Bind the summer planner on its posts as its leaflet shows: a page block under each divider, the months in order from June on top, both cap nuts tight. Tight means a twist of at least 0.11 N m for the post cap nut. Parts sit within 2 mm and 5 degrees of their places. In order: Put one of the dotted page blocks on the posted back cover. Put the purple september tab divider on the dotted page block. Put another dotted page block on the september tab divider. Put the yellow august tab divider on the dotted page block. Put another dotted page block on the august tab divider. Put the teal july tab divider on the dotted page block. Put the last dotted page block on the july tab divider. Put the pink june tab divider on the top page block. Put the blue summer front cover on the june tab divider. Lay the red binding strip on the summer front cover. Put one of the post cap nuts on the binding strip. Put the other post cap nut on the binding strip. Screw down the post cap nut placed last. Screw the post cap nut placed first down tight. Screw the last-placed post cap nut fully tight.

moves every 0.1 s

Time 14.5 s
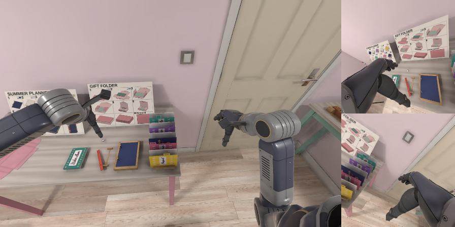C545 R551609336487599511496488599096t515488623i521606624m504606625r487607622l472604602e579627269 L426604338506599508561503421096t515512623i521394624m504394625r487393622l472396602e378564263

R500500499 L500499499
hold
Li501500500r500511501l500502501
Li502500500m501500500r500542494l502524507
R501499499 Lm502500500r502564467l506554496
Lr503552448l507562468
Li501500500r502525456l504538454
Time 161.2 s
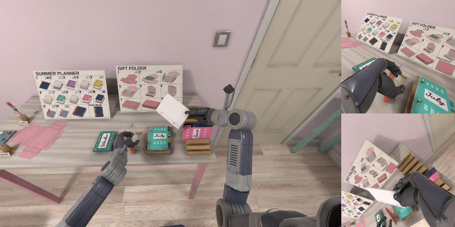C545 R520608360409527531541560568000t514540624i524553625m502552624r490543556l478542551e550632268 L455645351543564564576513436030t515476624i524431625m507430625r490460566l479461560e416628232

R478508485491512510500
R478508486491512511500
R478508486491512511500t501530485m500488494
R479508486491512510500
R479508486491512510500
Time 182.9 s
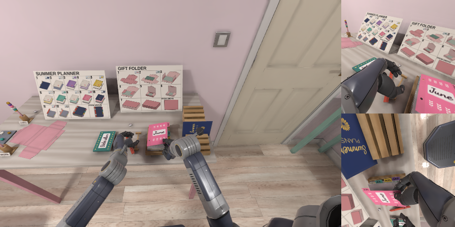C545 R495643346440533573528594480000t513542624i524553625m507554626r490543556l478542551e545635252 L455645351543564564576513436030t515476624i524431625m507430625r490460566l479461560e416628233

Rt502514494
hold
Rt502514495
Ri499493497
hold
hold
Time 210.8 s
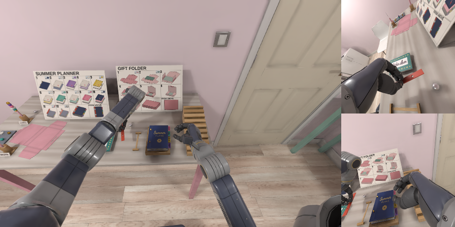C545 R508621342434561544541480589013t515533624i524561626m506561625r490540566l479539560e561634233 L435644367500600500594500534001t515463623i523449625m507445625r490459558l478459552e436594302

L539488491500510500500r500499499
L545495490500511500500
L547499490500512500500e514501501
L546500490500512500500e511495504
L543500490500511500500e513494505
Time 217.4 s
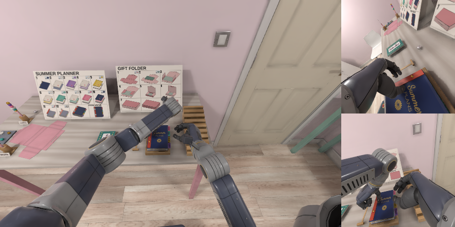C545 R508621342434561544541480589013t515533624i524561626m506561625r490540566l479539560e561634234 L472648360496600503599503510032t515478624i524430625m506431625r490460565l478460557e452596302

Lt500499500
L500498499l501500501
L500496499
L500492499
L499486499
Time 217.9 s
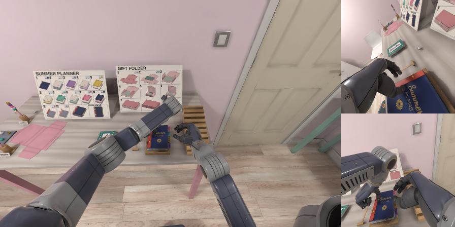C545 R508621342434561544541480589013t515533624i524561626m506561625r490540566l479539560e561634234 L472646360496600503599503510032t515477624i524429625m506430625r490460566l479460559e451596302

L499482499e494489506
L500481499e490478511
L500485499e491477510
L499490499e495485506
L499495499e498492503
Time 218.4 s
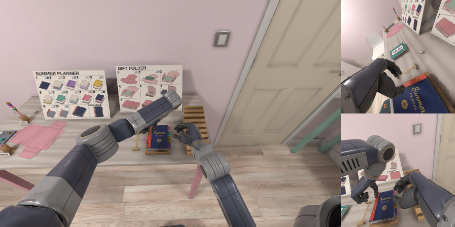C545 R508621342434561544541480589013t515533624i524561626m506561625r490540566l479539560e561634234 L472638360496600503599503510032t515477624i524429625m506430625r490460566l479460559e447587306

hold
hold
hold
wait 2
L494494504500508500500
L487489510500515500500
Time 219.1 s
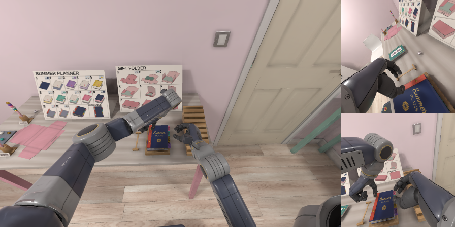C545 R508621342434561544541480589013t515533624i524561626m506561625r490540566l479539560e561634234 L470637362497600503600503502032t515477624i524429625m506430625r490460566l479460559e445586306

L482491514500517500500
L481496515499517500500
L480499516499518500500
L480499517500518500500
L480499517500517499500
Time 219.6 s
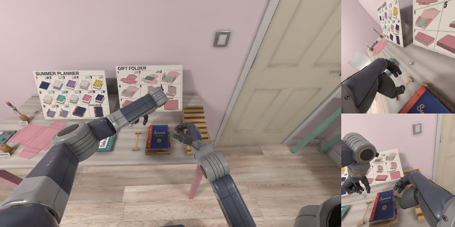C545 R508621342434561544541480589013t515533624i524561626m506561625r490540566l479539560e561634234 L460635371498600502595503468032t515477624i524429625m506430625r490460566l479460559e433585305

L480499516499517499500e478495496
L480499516500518500500e478494496
L480499516500518500500
L480499516500517499500
L481499517500517499500
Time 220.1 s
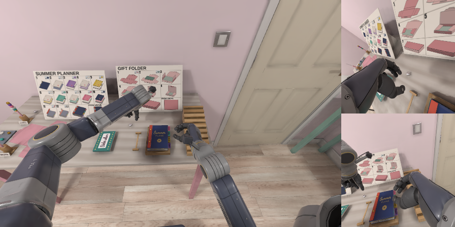C545 R508621342434561544541480589013t515533624i524561626m506561625r490540566l479539560e561634234 L449635381500600501579501439032t515477624i524429625m506430625r490460566l479460559e421583302

L481500517500517500500
L480502516500517500500
L481510515500517499500
L484519513499516499500
L490528508500511500500e499508497
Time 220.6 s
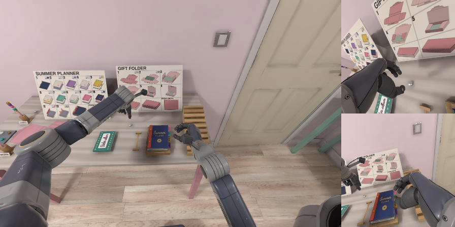C545 R508621342434561544541480589013t515533624i524561626m506561625r490540566l479539560e561634234 L439641390500600500556499417032t515477624i524429625m506430625r490460566l479460559e415584299

L496534503501505500500
L500533500
L501529498500501500500
L501519498
L501510499
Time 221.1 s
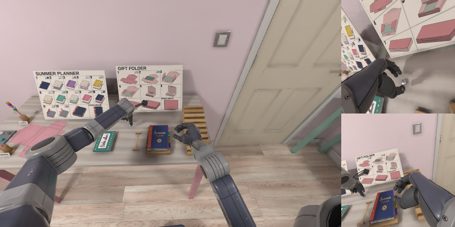C545 R508621342434561544541480589013t515533624i524561626m506561625r490540566l479539560e561634233 L438656390500600500553500415032t515477624i524429625m506430625r490460566l479460559e417590297

L500504499
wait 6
L501499499
hold
hold
hold
L501504499
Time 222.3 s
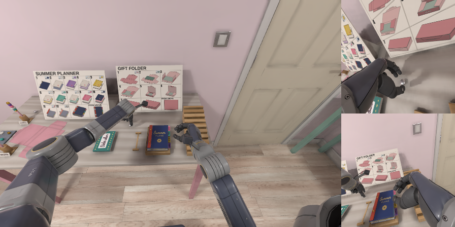C545 R508621342434561544541480589013t515533624i524561626m506561625r490540566l479539560e561634234 L438657390500600500553500415032t515477624i524429625m506430625r490460566l479460559e418591297

L501508499500501500500
L500509499
L500508499
L501505498501500500500
hold
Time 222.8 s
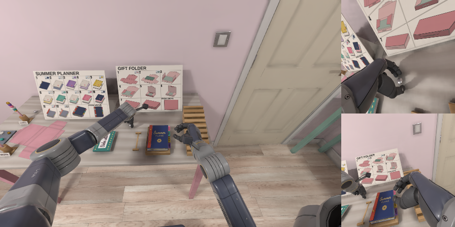C545 R508621342434561544541480589013t515533624i524561626m506561625r490540566l479539560e561634233 L439662390500600500553500415032t515477624i524429625m506430625r490460566l479460559e419593297

hold
L500499499
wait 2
Lt500496500i500504500m500504500
Lt500495500i500505500m500505500
Lt500495500i500505500m500505500
Lt500495500i500505500m500505500
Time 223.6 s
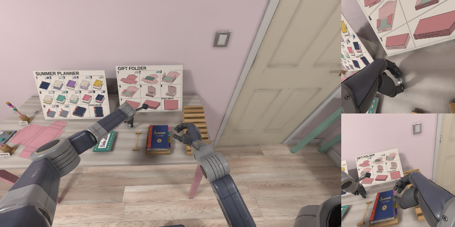C545 R508621342434561544541480589013t515533624i524561626m506561625r490540566l479539560e561634234 L439662390500600500553500415023t515472624i524434625m506434625r490460566l479460559e419593297

Lt500496500i500505500m500505500
Lt500496500i500505500m500505500
L500499499t500496500i500505500m500506500
Lt500500499i500505500m500501500
Li500506500
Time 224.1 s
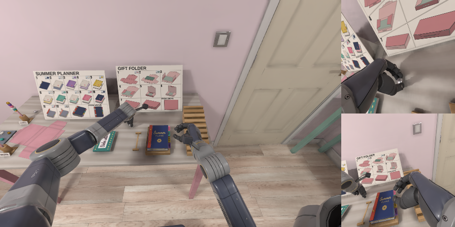C545 R508621342434561544541480589013t515533624i524561626m506561625r490540566l479539560e561634234 L438662390500600500553500415014t515469625i524441626m506439626r490460566l479460559e419593297

Li500506500
Lt500494499i499501499m500504498
Lt501489498i499501498m500506498r500500497l500500498
Lt501492499i499499499m500504499
Lt501492498i500502499m500504499r500500497l500500497
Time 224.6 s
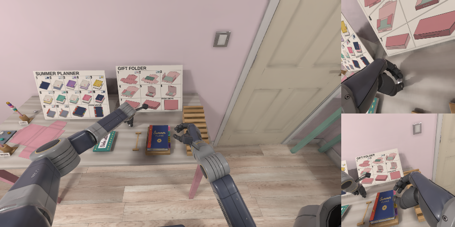C545 R508621342434561544541480589013t515533624i524561626m506561625r490540566l479539560e561634234 L438662390500600500553500415012t515468624i524443625m507440626r490460564l479460557e419593297

Lt500492498i499504499m499506498r500500497
Lr500500497l501499498
Lt500492498r500500497l501499498
Lt500491498r500500497l500499498
Ll500500498
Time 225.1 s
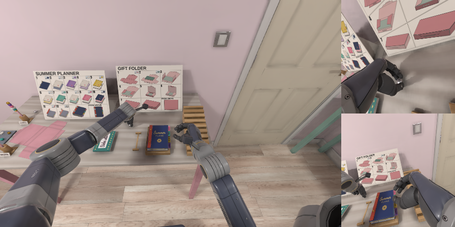C545 R508621342434561544541480589013t515533624i524561626m506561625r490540566l479539560e561634234 L438662390500600500553500415011t515468624i523443625m506440626r490460560l479459554e419593297

Lr500499497l500500498
L500499499m500506497l500499498
L500497499t500490497
L500492499r500499499l500499499
L500484499
